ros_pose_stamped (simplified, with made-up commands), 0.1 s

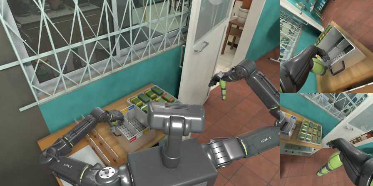R 345 -401 450, 0 0 -100, 100 0 0, 96, tips 15 -12 123, 21 106 124, 4 106 125, -13 107 122, -28 104 102. L 503 113 189, 26 2 -97, -40 91 -8, 18, tips 15 -30 124, 24 -63 125, 6 -63 125, -10 -40 66, -21 -40 59. Base. Camera -328 207 1089, 75 -21 -62, -28 -96 -1
right_pose: {position: {x: 0.3445, y: -0.4010, z: 0.4499}, orientation: {x: -0.707, y: -0.707, z: 0.000, w: 0.001}}
right_gripper: {position: 0.0960}
right_thumb: {thumb_x: 0.0149, thumb_y: -0.0120, thumb_z: 0.1231}
right_index: {index_x: 0.0211, index_y: 0.1056, index_z: 0.1242}
right_middle: {middle_x: 0.0039, middle_y: 0.1063, middle_z: 0.1253}
right_ring: {ring_x: -0.0126, ring_y: 0.1067, ring_z: 0.1216}
right_little: {little_x: -0.0282, little_y: 0.1043, little_z: 0.1022}
left_pose: {position: {x: 0.5025, y: 0.1132, z: 0.1885}, orientation: {x: -0.209, y: 0.969, z: -0.015, w: 0.129}}
left_gripper: {position: 0.0177}
left_thumb: {thumb_x: 0.0148, thumb_y: -0.0304, thumb_z: 0.1242}
left_index: {index_x: 0.0237, index_y: -0.0630, index_z: 0.1254}
left_middle: {middle_x: 0.0065, middle_y: -0.0632, middle_z: 0.1251}
left_ring: {ring_x: -0.0099, ring_y: -0.0404, ring_z: 0.0661}
left_little: {little_x: -0.0211, little_y: -0.0396, little_z: 0.0591}
base: {forward: 0.0000, left: 0.0000, turn_left: 0.000}

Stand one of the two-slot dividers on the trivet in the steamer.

right_pose: {position: {x: 0.3447, y: -0.4014, z: 0.4498}, orientation: {x: -0.707, y: -0.707, z: 0.000, w: 0.001}}
left_pose: {position: {x: 0.4816, y: 0.1581, z: 0.1875}, orientation: {x: -0.206, y: 0.973, z: -0.020, w: 0.098}}
left_gripper: {position: 0.0180}
left_thumb: {thumb_x: 0.0149, thumb_y: -0.0299, thumb_z: 0.1242}
left_index: {index_x: 0.0237, index_y: -0.0628, index_z: 0.1254}
left_middle: {middle_x: 0.0065, middle_y: -0.0632, middle_z: 0.1250}
left_ring: {ring_x: -0.0099, ring_y: -0.0404, ring_z: 0.0663}
left_little: {little_x: -0.0208, little_y: -0.0396, little_z: 0.0591}
base: {forward: 0.0001, left: 0.0001, turn_left: 0.000}
